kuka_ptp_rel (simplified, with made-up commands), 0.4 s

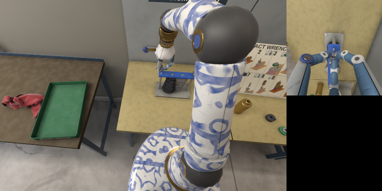R joints -16 25 -2 98 1 57 39, 510 119 900, 0 -1 -100, 91 -43 0, 10, tips 0 -16 146, 10 5 146, -11 5 146. Torso joints 446. Base. Camera 7 159 1454, 50 6 -86, 12 -99 0

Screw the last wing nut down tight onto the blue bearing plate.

PTP_REL {A1 2.67, A2 3.73, A3 1.10, A4 -3.17, A5 3.26, A6 3.25, A7 -3.33}
GRIP(0.0)
